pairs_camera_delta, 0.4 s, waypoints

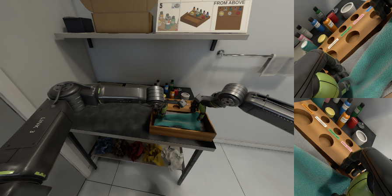R 268 87 538, -4 81 58, -6 -58 81, 50, tips 15 14 124, 21 80 126, 4 79 125, -13 80 121, -28 82 109. L 89 98 554, 4 82 57, -35 55 -76, 1, tips 17 -43 122, 21 -60 125, 4 -59 126, -13 -53 122, -28 -54 109. Base. Head 8 35. Camera 443, 0 -81 -58

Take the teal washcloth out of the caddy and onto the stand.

R: position x=+0 y=-3 z=-1 grip=-1 thumb thumb_x=+0 thumb_y=+0 thumb_z=+0 index index_x=+0 index_y=+0 index_z=+0 middle middle_x=+0 middle_y=+0 middle_z=+0 ring ring_x=+0 ring_y=+0 ring_z=+0 little little_x=+0 little_y=+0 little_z=+0 | L: position x=+0 y=+1 z=+0 grip=-1 thumb thumb_x=+2 thumb_y=-22 thumb_z=-11 index index_x=-1 index_y=+18 index_z=-7 middle middle_x=+1 middle_y=+9 middle_z=-5 ring ring_x=+0 ring_y=-1 ring_z=+0 little little_x=+0 little_y=+0 little_z=+0 | base forward=+0 left=+0 turn_left=+0.0 | head pan=-0.1 tilt=+0.1
